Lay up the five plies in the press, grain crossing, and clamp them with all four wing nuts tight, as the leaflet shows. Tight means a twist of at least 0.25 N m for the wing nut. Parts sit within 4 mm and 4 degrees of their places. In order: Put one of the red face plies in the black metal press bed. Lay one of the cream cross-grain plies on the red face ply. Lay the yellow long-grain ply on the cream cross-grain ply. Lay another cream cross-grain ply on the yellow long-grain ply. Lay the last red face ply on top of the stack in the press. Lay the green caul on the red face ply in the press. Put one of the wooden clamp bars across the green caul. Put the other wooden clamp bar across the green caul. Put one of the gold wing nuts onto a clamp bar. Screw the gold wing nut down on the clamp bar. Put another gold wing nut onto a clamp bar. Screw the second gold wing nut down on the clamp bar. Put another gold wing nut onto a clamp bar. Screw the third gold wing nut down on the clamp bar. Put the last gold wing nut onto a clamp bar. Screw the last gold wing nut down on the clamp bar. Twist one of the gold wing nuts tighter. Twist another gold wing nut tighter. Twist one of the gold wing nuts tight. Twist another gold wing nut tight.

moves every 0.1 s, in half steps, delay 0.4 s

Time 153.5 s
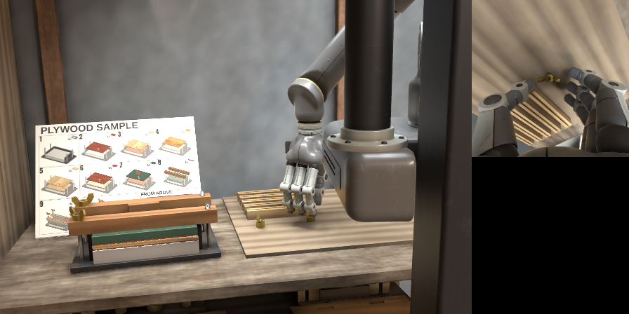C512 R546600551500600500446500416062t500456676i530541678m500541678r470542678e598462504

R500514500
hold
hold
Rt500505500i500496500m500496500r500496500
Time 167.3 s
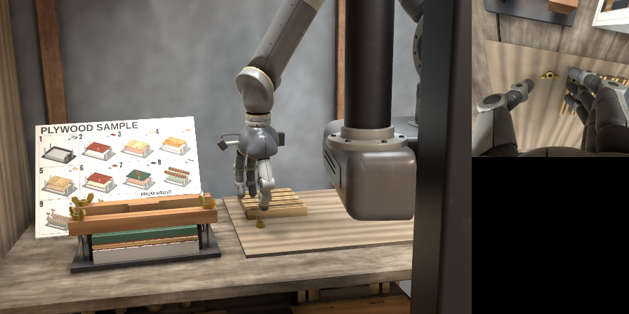C512 R514593543498600508471492595063t500456676i530541678m500542678r470541678e563448496

R500516498500502500500t500503500i500497500m500496500r500497500
R500532498500504500500t500505500
R498534498t500503500
R500528500t500507499i500496500m500496499r500496500
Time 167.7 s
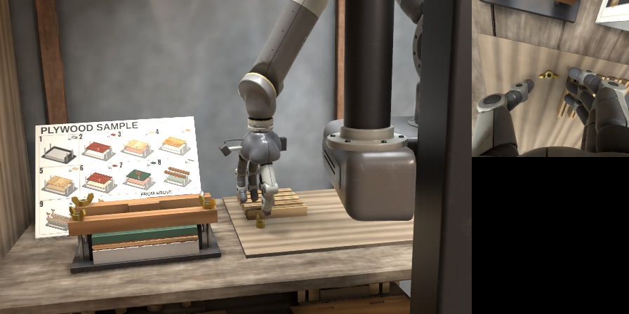C512 R514594543498600508471491595063t500456676i530541678m500542678r470541678e563449497

R500522498t500501500i500499500m500500499r500499500
R500520500t500499500
R500518500i500501500r500501500
R502516500
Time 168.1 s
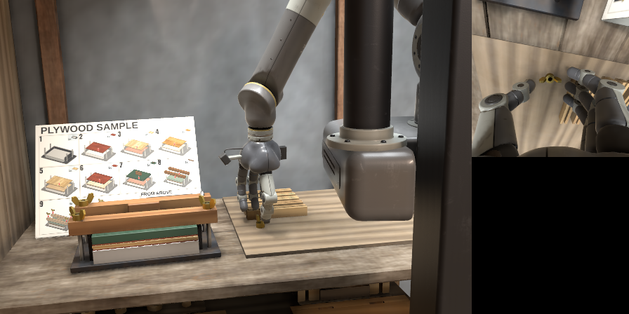C512 R514601543498600508473491596055t500460676i530538678m500538678r470538678e560453499

R502510500
hold
hold
hold
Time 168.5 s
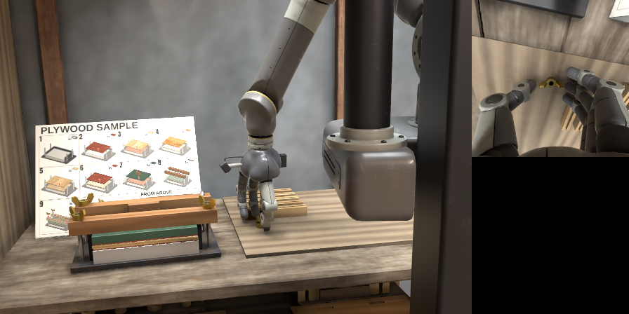C512 R514605543498600508473491596056t500460676i530538678m500539678r470538678e559455500

Rt500508500i500491500m500492500r500492500
Rt500512500i500488500m500489500r500488500
Rt500512500i500489500m500489500
Rt500498500i500495500m500501500r500495500
Rt500502499i500500499m500498499r500501500
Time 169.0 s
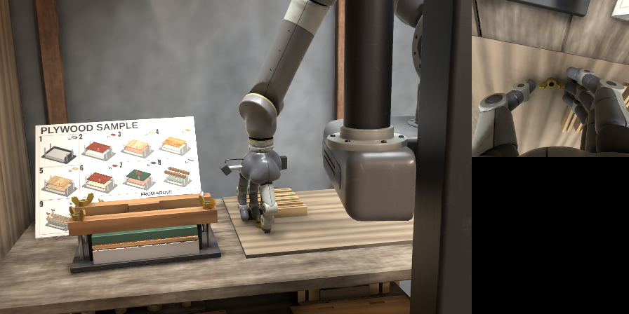C512 R514606543498600509473491596054t500461676i530536678m500537678r470537678e558456500

Rt500505498i500500499m500495498r500500499
Rt500510498i500498499m500494499r500498499
Rt500510498m500493499
hold
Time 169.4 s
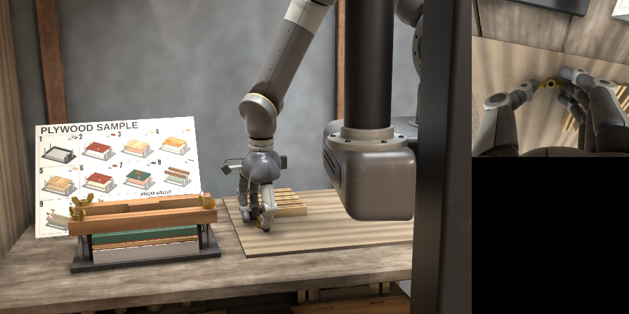C512 R514605543498600509473491596048t500464676i530526678m500536679r470527678e559455500

Ri500498500m500490498r500498500
hold
hold
R496474499500498500500
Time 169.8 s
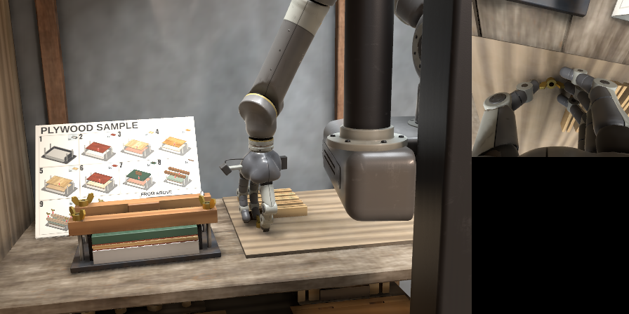C512 R514606543498600509473491596046t500467676i530525677m500537679r470526677e559456500

R490448498500494500500
R478438496500484500500
R467442491500474500500
R459446490500468500500
R457446489498466500500
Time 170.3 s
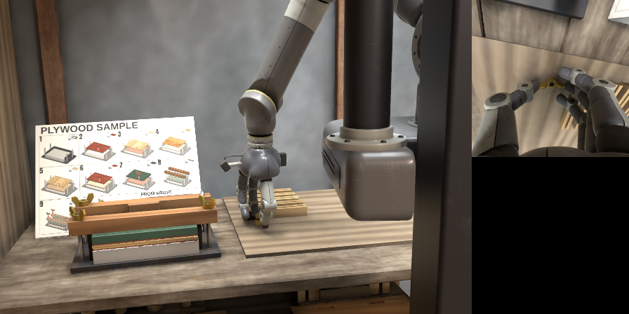C512 R513602543498600509471491595046t500467676i530524677m500537679r470524677e559454500

R455446491498466500500
R451450490500466500500e507492493
R449456488500466500500e503496496
R447456487500466500500
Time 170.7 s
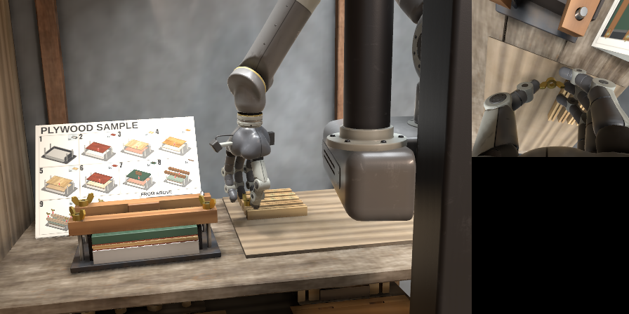C512 R506589541496600508452491587046t500467676i530524677m500537679r470524677e561447495

R443460488500466500500
R441466488498468500500
R446478487498470500500
R453490488500474500500
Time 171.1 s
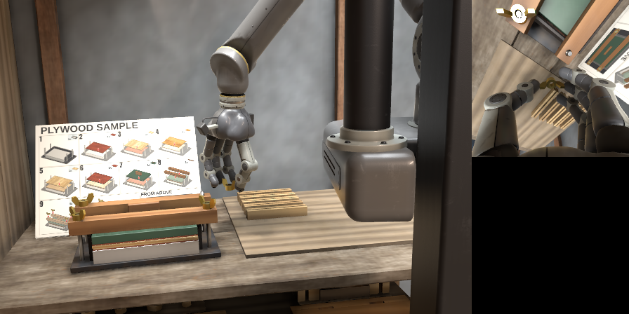C512 R495578538494600507431491572046t500467676i530524677m500537679r470524677e563445494

R469512492500484500500
R486530497500494502500
R498526502
hold
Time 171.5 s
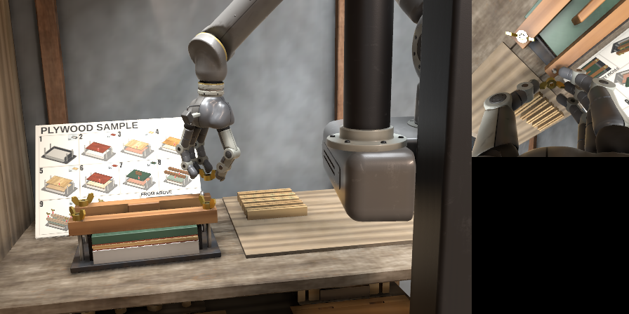C512 R482572535493600505414492551046t500467676i530524677m500537679r470524677e558446494

hold
hold
R500506500
R502510500
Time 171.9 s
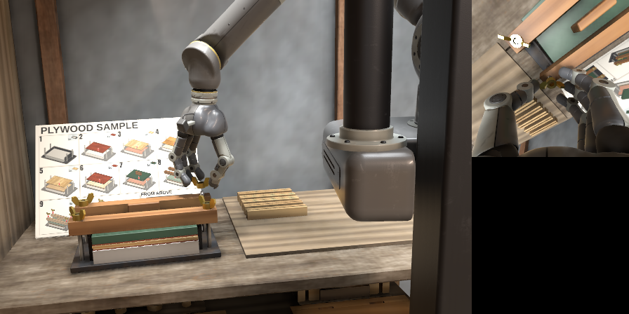C512 R480576535492600504413491549046t500467676i530524677m500537679r470524677e556449495

R502510500
R500510500
R500510500
R500508500
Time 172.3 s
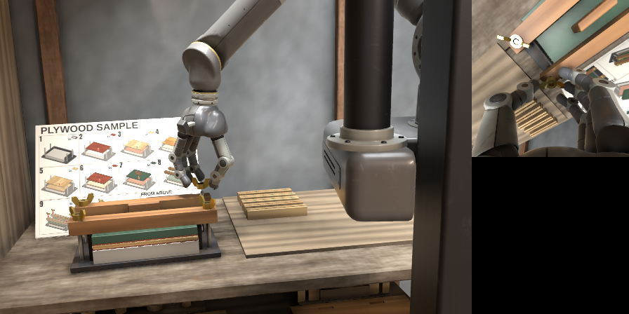C512 R480577535492600504413491549046t500467676i530524677m500537679r470524677e556450496

hold
hold
R500502500500514500500
R500502498500530500500
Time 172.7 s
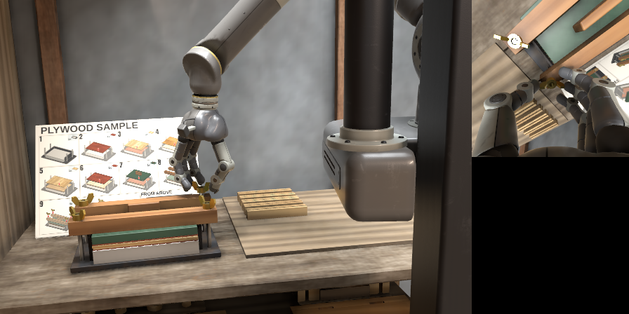C512 R480579535492600504413491549046t500467676i530524677m500536679r470524677e556450496

R498500498500536500500
R498500498500536498500
R498500498500536498500
R498500500500536500500
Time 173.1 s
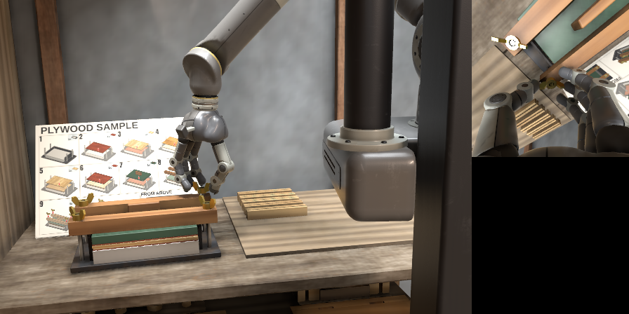C512 R480580535492600505417491555046t500467676i530524677m500536678r470524677e555450496

R498500498500536500500e491498494
R498500498500534500500
R500500500498520500500
hold
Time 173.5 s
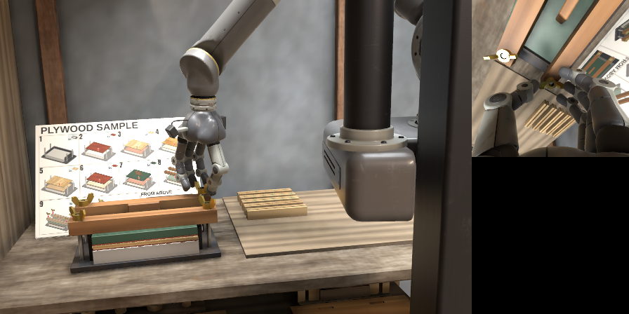C512 R480580534494600507439491578046t500467676i530524677m500536678r470524677e550448492

R500500500
R500500500500500500500
hold
hold
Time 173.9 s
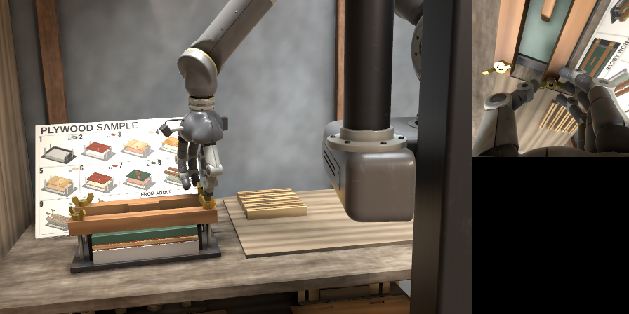C512 R480580534496600508452491587046t500467676i530524677m500536678r470524677e549448492

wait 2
Rt500504499m500495499
Rt500499500m500499500
Rt500498500i500502500m500501500r500502500
Rt500497500i500503500m500503500r500503500
Rt500497500i500505500m500504500r500505500
Rt500493500i500513501m500508500r500512501
Rt500492500i500514501r500514501
Ri500512501m500503500
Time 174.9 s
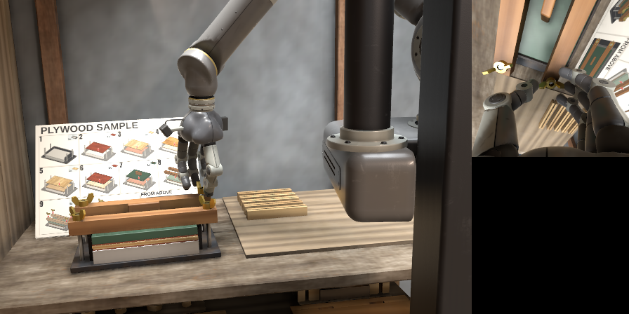C512 R480580534496600508452491587049t500465676i530524677m500537678r470525677e549448492

Ri500506500m500498500r500506500
Rr500503500
R508498510502500500500i500501500
R520494531505500503500
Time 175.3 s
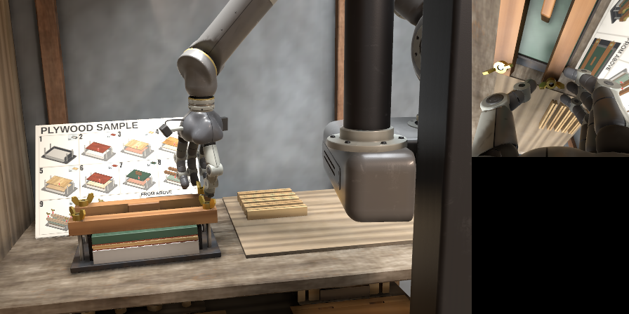C512 R480580534496600508452491587062t500459676i530537678m500544678r470537678e549448492

R516492542505500503500
R498494538
R477500514
R462502476
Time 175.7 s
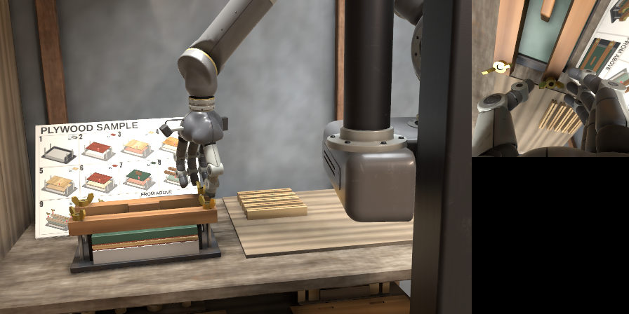C512 R481579536495599509452490587063t500456676i530541678m500542678r470541678e551447492

R453500470
R440498494
R447502528
R470502555
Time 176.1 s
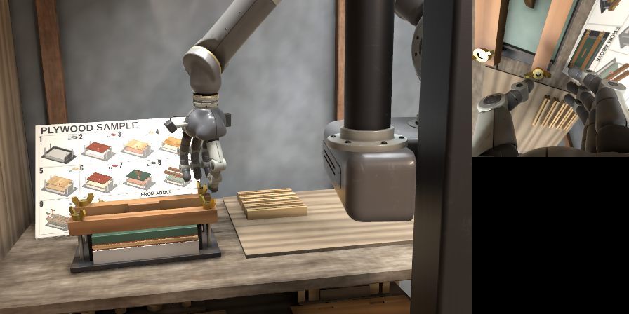C512 R480579542494599510452488587062t500456676i530541678m500542678r470541678e550449493

R508500559t500502500
R542498545t500503500
R560500518t500504500
R562502484
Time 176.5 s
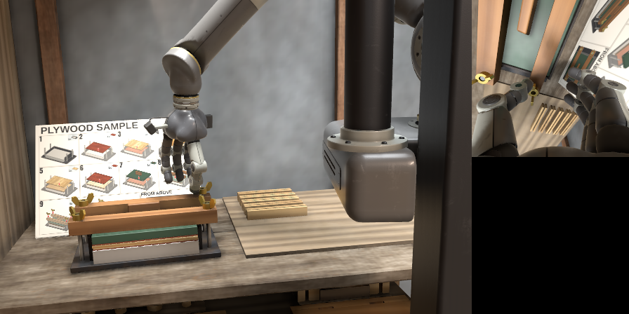C512 R468579542495599510452488587065t500454676i530541678m500542678r470541678e542456494

R542502454
R509502437t500498500
R473502443t500497500e485486485
R446502466t500496500e471508494
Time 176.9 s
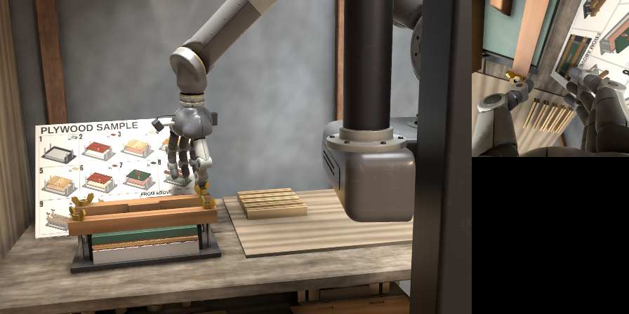C512 R476579550494599511452488587060t500459676i530541678m500542678r470541678e548453495

R439502500t500496500
R450500535
R481500555
R518500561t500502500
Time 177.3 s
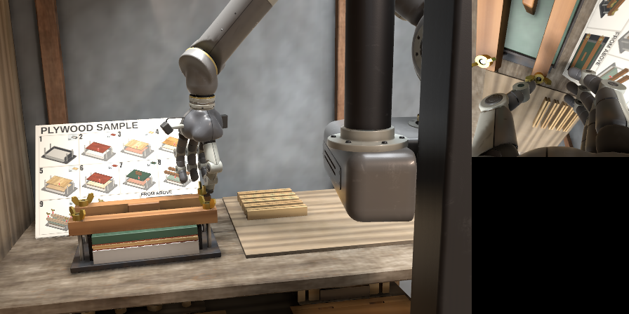C512 R478579540494599511452487587060t500459676i530541678m500542678r470541678e548449492

R545500540t500503500
R567500512t500503500
R560500476
R538502446
